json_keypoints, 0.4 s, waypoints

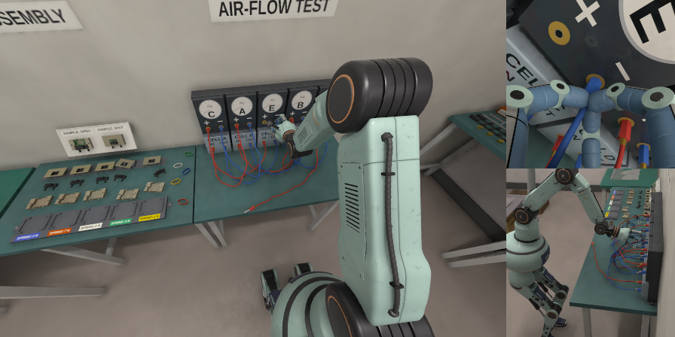R 663 -33 165, 94 2 -34, 16 -90 40, 2, tips 0 -11 134, 4 3 131, -9 6 134. Base. Head -10 54. Camera 47 198 693, 58 -10 -81, -17 -98 0
{"arm": {"points": [550.5, -35.3, 205.0, 661.7, -23.3, 160.2, 665.3, -42.9, 169.0], "thumb": [0.0, -10.6, 133.6], "index": [4.3, 2.6, 131.2], "middle": [-9.1, 6.1, 133.6]}, "base": [0.0, 0.0, 0.000], "head": [-0.175, 0.943]}

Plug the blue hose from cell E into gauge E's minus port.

{"arm": {"points": [547.0, -36.0, 203.3, 656.0, -12.9, 153.1, 663.6, -54.9, 172.0], "thumb": [0.0, -22.7, 132.8], "index": [18.4, 11.0, 132.4], "middle": [-19.8, 11.3, 132.5]}, "base": [-0.3, 0.0, 0.000], "head": [-0.177, 0.940]}
